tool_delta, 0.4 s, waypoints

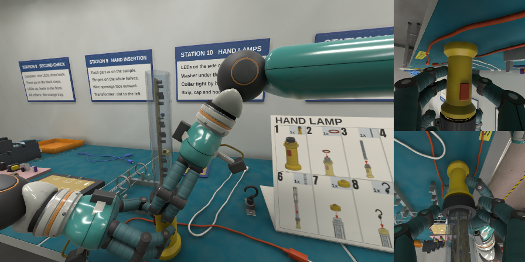R -52 167 229, -51 86 4, -8 0 -100, 60, tips 0 -39 146, 12 38 146, -12 38 147. L -65 232 228, 85 44 30, -33 0 94, 32, tips 0 25 145, 12 -23 146, -12 -24 146. Base. Camera 284, 0 20 98, 100 0 0

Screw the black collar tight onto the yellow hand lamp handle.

R498498500470499449501t500500500i500501500m500500500 L500500500500500500485t500467485i500525491m500527489 B500500500
